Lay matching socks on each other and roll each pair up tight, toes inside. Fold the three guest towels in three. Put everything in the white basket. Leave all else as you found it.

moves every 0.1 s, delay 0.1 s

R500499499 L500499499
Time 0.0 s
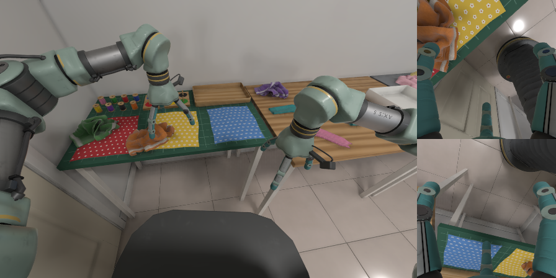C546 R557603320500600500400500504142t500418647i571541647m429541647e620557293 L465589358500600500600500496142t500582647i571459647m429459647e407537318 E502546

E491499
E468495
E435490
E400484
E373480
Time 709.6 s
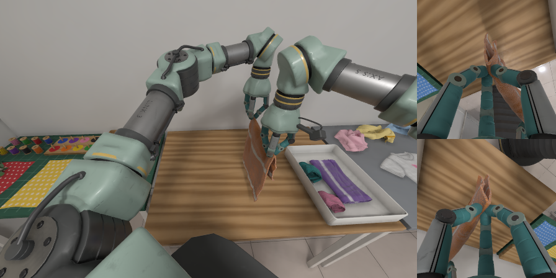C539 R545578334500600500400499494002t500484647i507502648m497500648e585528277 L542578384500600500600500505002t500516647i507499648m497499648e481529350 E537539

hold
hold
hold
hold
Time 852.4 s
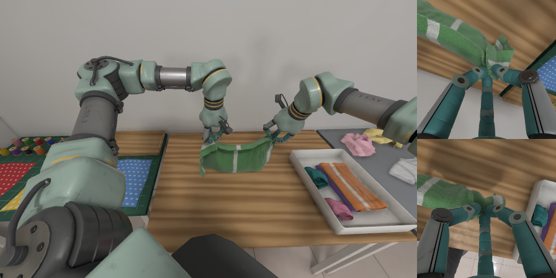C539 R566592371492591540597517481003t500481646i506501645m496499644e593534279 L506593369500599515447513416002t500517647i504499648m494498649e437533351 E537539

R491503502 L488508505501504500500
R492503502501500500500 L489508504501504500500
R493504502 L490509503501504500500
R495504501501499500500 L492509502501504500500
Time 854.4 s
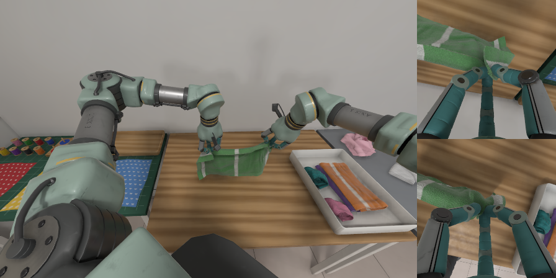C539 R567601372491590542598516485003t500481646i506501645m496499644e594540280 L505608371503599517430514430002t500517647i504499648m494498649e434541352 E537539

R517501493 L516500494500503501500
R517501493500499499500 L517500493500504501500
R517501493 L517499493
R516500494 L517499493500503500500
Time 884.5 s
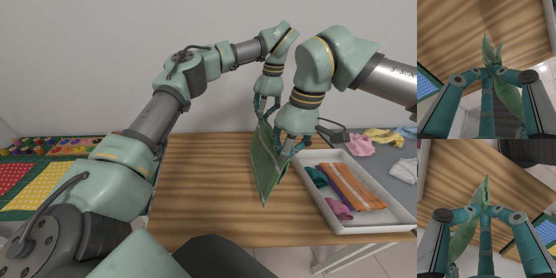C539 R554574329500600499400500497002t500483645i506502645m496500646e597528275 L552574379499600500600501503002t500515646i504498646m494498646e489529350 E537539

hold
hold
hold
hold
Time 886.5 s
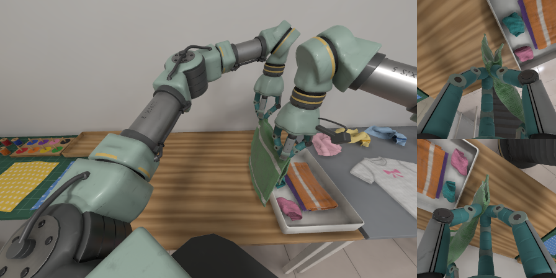C539 R557575326500600499400500498002t500483645i506502645m496500646e596529272 L556575376499600500600501502002t500515646i504498646m494498646e489530348 E537539

B546439498
B546439498
B546440499
B544443499
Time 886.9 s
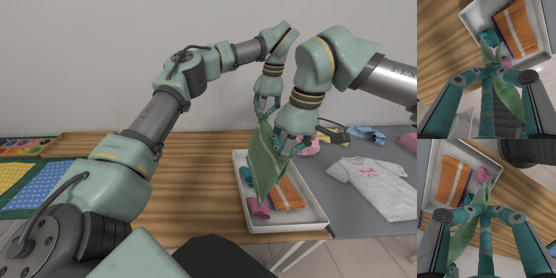C539 R555575326500600499400500497002t500483645i506502645m496500646e595528272 L553575377499600500600501503002t500515646i504498646m494498646e487529347 E537539

B541446499
B538449499
B536453499
B532458499
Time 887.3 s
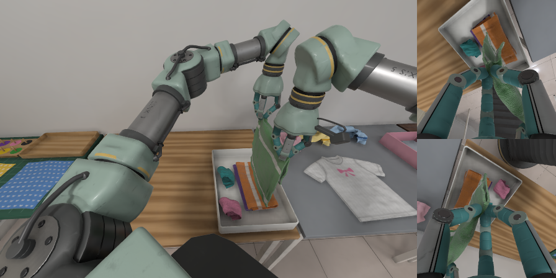C540 R554575325500600499400500498002t500483645i506502645m496500646e593529271 L553575375499600500600501502002t500515646i504498646m494498646e486530347 E537539

B527464499
B522470500
B518477499
B513483500
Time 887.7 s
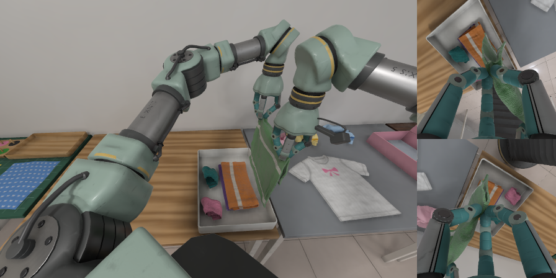C540 R552577325500600500400500498002t500483645i506502645m496500646e592530271 L550577376499600500600501502002t500515646i504498646m494498646e485531347 E537539

B508490500
hold
L497499499
hold
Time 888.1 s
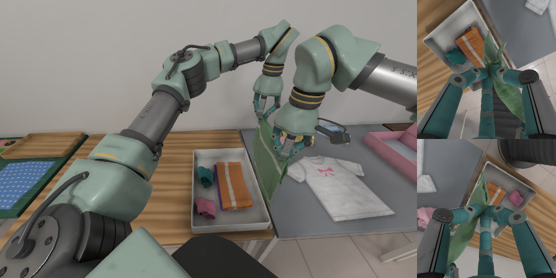C539 R549570323500600500400500498002t500483645i506502645m496500646e591524270 L547570374499600500600501502002t500515646i504498646m494498646e483524345 E537539

hold
hold
L502499498500500500500
hold
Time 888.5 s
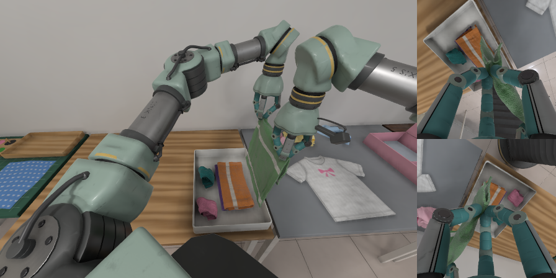C540 R547577321500600499400500498002t500483645i506502645m496500646e590531267 L546578372499600500600501502002t500515646i504498646m494498646e483532343 E537539

hold
hold
hold
hold
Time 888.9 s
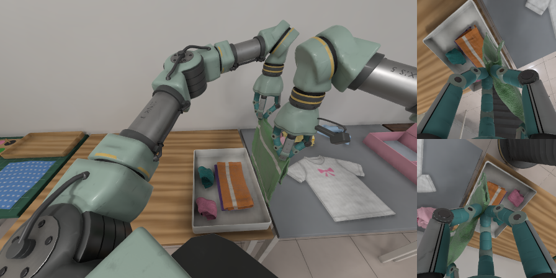C540 R547577321500600499400500498002t500483645i506502645m496500646e589531267 L545577372499600500600501502002t500515646i504498646m494498646e482532343 E537539

R501499498
hold
hold
hold
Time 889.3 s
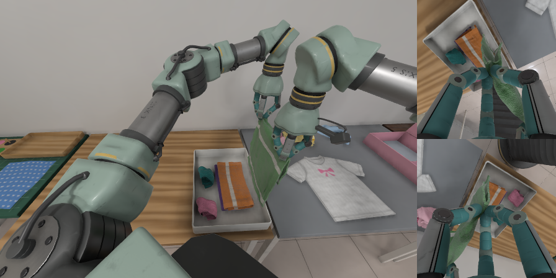C540 R547577321500600499400500498002t500483645i506502645m496500646e590531267 L545577372499600500600501502002t500515646i504498646m494498646e482532343 E537539

hold
hold
hold
hold
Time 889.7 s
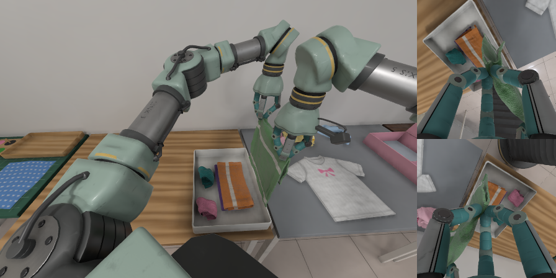C540 R547578321500600499400500498002t500483645i506502645m496500646e590531267 L545577372499600500600501502002t500515646i504498646m494498646e482532343 E537539

hold
hold
hold
hold
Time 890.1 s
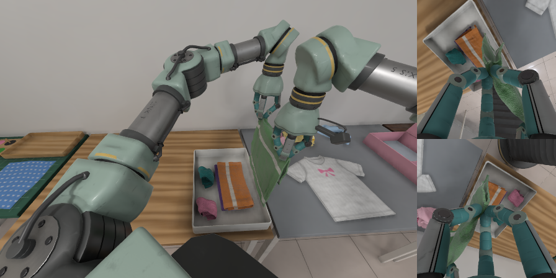C540 R547578321500600499400500498002t500483645i506502645m496500646e590531267 L545577372499600500600501502002t500515646i504498646m494498646e482532343 E537539

hold
hold
hold
hold
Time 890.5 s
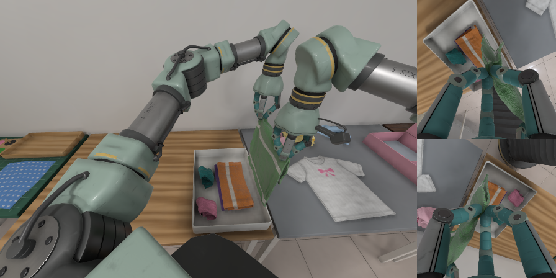C540 R547578321500600499400500498002t500483645i506502645m496500646e590531267 L545577372499600500600501502002t500515646i504498646m494498646e482532343 E537539

hold
hold
hold
hold
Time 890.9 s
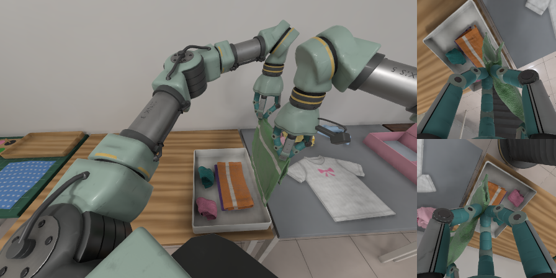C540 R547578321500600499400500498002t500483645i506502645m496500646e590531267 L545577372499600500600501502002t500515646i504498646m494498646e482532343 E537539

hold
hold
hold
hold
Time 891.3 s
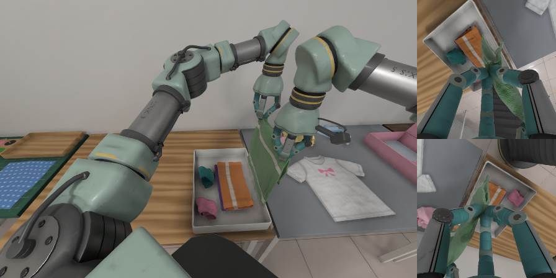C540 R547578321500600499400500498002t500483645i506502645m496500646e590531267 L545577372499600500600501502002t500515646i504498646m494498646e482532343 E537539

hold
hold
hold
hold
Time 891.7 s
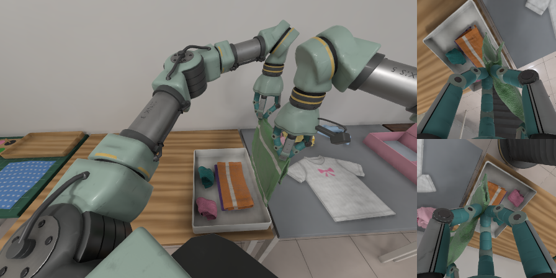C540 R547578321500600499400500498002t500483645i506502645m496500646e590531267 L545577372499600500600501502002t500515646i504498646m494498646e482532343 E537539

hold
hold
hold
hold
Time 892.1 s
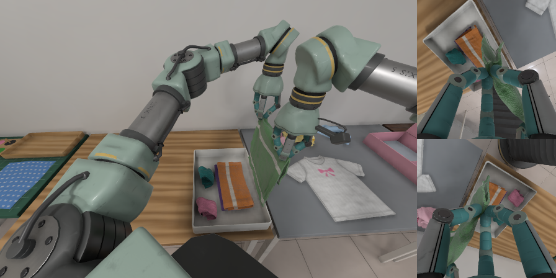C540 R547578321500600499400500498002t500483645i506502645m496500646e590531267 L545577372499600500600501502002t500515646i504498646m494498646e482532343 E537539

hold
hold
hold
hold
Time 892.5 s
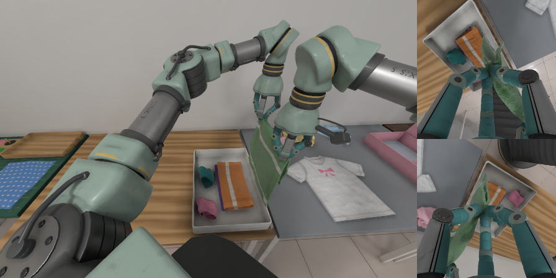C540 R547578321500600499400500498002t500483645i506502645m496500646e590531267 L545577372499600500600501502002t500515646i504498646m494498646e482532343 E537539

hold
hold
hold
hold
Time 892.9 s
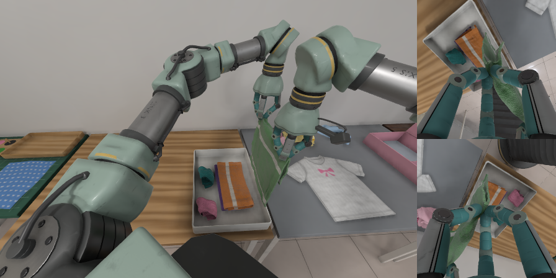C540 R547578321500600499400500498002t500483645i506502645m496500646e590531267 L545577372499600500600501502002t500515646i504498646m494498646e482532343 E537539

hold
hold
hold
hold
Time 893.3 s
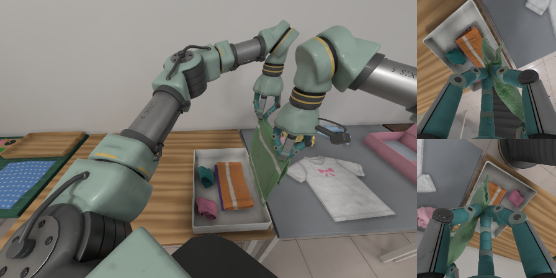C540 R547578321500600499400500498002t500483645i506502645m496500646e590531267 L545577372499600500600501502002t500515646i504498646m494498646e482532343 E537539

hold
hold
hold
hold
hold
